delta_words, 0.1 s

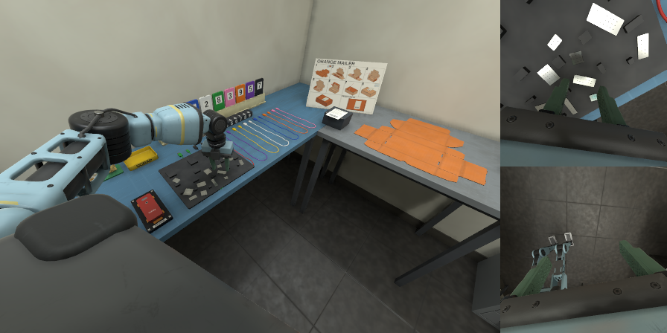R 458 237 -45, 0 100 0, 88 0 -48, 110. L -123 519 551, 0 100 -1, 99 0 -13, 46. Base. Head 29 43. Camera 1379, 0 68 73, 100 0 0

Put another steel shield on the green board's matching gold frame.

R right 0 L right 1 down 16 away 3 tipaway 1 B500500500
